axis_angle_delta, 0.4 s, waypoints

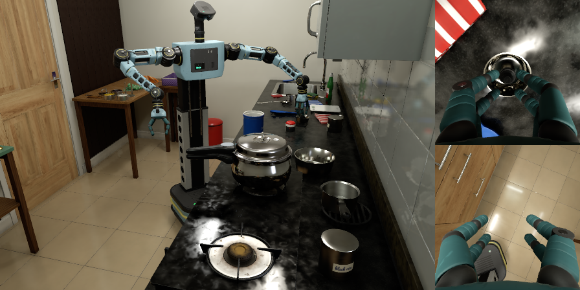R 374 -420 100, 41 -16 -90, -35 -94 0, 61, tips 19 -39 131, 19 38 131, -19 38 131, -19 -38 131. L 405 599 64, 8 2 -100, 37 -93 1, 26, tips 19 21 131, 19 -21 131, -19 -21 131, -19 21 131. Base. Camera 2036 -956 735, -81 44 -38, 48 88 -1

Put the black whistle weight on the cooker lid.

right position: -0.1 0.0 0.0; thumb: 0.0 -0.1 0.0; index: 0.0 0.0 0.0; middle: 0.0 -0.1 0.0; ring: 0.0 -0.1 0.0
left position: 0.4 0.2 -2.4; rotation: -0.11 0.99 -0.06 0.9; gripper: 2.5; thumb: 0.0 0.0 0.0; index: 0.0 0.0 0.0; middle: 0.0 0.0 0.0; ring: 0.0 0.0 0.0
base: 0.0 0.0 0.0
